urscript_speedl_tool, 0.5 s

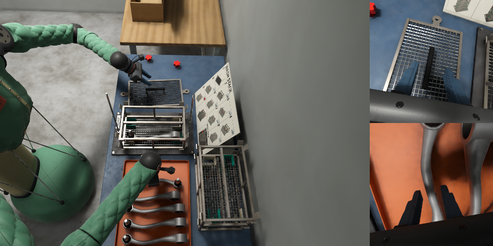R -84 1171 415, 0 100 0, 20 0 -98, 33. L -139 1101 964, 66 75 7, 10 0 -99, 45. Base. Camera 1221, 5 85 53, 100 -5 0

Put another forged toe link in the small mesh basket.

speedl(in_tool([-0.001, 0.000, 0.026, 0.00, 0.00, 0.00]), a=5) # right
rq_move(255) # right
speedl(in_tool([0.000, 0.000, 0.000, 0.00, 0.00, 0.00]), a=5) # left
rq_move(152) # left
set_base([0.000, 0.000, 0.000])
